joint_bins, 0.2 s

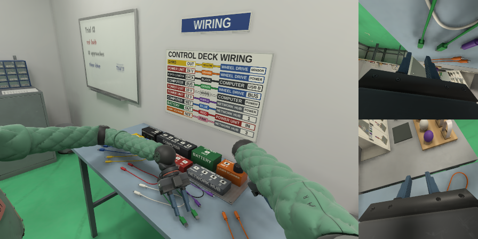R joints 106 46 -114 97 65 -110 -48, 836 -422 119, 5 -73 -68, -100 -8 0, 36. L joints 71 27 -78 113 91 -53 158, 621 -187 51, -13 -74 -66, 98 -18 0, 35. Torso joints 530. Base. Camera 268 -576 587, 60 73 -34, 78 -62 4

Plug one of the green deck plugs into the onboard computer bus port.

128 128 128 128 128 128 128 82 128 126 124 127 123 125 130 81 128 128 128 128
